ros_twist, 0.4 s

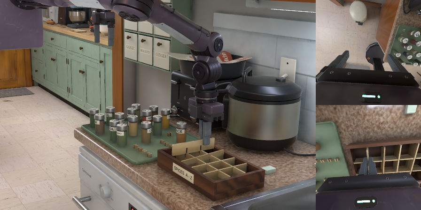R 476 -462 79, 2 0 -100, -4 -100 0, 3. L 510 241 292, 0 0 -100, 0 -100 0, 110. Base. Camera -370 -1468 527, 54 80 -25, 83 -55 1

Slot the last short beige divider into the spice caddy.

right_twist: {linear: {x: 0.000, y: 0.007, z: -0.001}, angular: {x: 0.00, y: 0.00, z: 0.00}}
right_gripper: {position: 0.000}
left_twist: {linear: {x: 0.000, y: 0.000, z: 0.000}, angular: {x: 0.00, y: 0.00, z: 0.00}}
left_gripper: {position: 0.110}
cmd_vel: {linear: {x: 0.000, y: 0.000}, angular: {z: 0.000}}
